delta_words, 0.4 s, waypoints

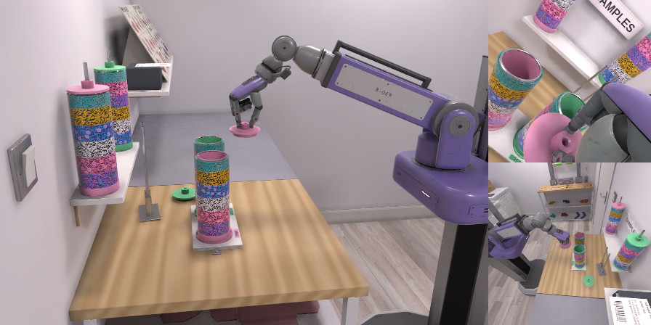R 0 321 1209, 0 100 1, -99 0 -17, 3, tips 15 29 121, 17 61 122, 7 33 70, -8 28 65, -17 31 57. Base. Camera 611, 0 34 94, 100 0 0

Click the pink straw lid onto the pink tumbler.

R left 31 up 11 near 83 cw 17 close 3t503520492i503481494m500500500r500500499l501500501 B500500500
